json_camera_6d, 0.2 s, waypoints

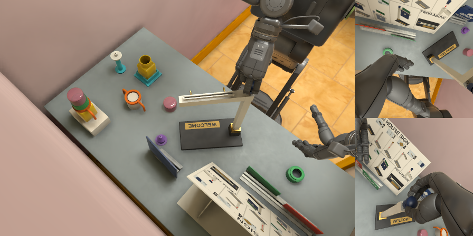R 215 -93 753, 8 45 89, -44 82 -37, 21, tips 16 27 124, 25 62 125, 6 65 124, -10 42 56, -22 42 51. L 343 25 718, -24 -59 77, 10 -80 -59, 96, tips 15 12 123, 21 -106 124, 4 -106 125, -13 -107 122, -28 -104 102. Base. Camera 1826, 0 -43 -90
{"right": {"position": [0.215, -0.093, 0.753], "rotation": [0.893, 0.363, -0.265, -0.443, 0.816, -0.372], "gripper": 0.021, "thumb": [0.016, 0.027, 0.124], "index": [0.025, 0.062, 0.125], "middle": [0.006, 0.065, 0.124], "ring": [-0.010, 0.042, 0.056], "little": [-0.022, 0.042, 0.051]}, "left": {"position": [0.343, 0.025, 0.718], "rotation": [-0.967, 0.061, -0.249, 0.100, -0.804, -0.586], "gripper": 0.096, "thumb": [0.015, 0.012, 0.123], "index": [0.021, -0.106, 0.124], "middle": [0.004, -0.106, 0.125], "ring": [-0.013, -0.107, 0.122], "little": [-0.028, -0.104, 0.102]}, "base": [0.000, 0.000, 0.000]}

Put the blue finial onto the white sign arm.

{"right": {"position": [0.214, -0.090, 0.761], "rotation": [0.897, 0.362, -0.253, -0.435, 0.820, -0.372], "gripper": 0.007, "thumb": [0.017, 0.043, 0.120], "index": [0.023, 0.056, 0.124], "middle": [0.006, 0.058, 0.123], "ring": [-0.011, 0.043, 0.056], "little": [-0.021, 0.041, 0.051]}, "left": {"position": [0.342, 0.025, 0.718], "rotation": [-0.964, 0.067, -0.257, 0.101, -0.801, -0.590], "gripper": 0.096, "thumb": [0.015, 0.012, 0.123], "index": [0.021, -0.106, 0.124], "middle": [0.004, -0.106, 0.125], "ring": [-0.013, -0.107, 0.122], "little": [-0.028, -0.104, 0.102]}, "base": [0.000, 0.000, 0.000]}
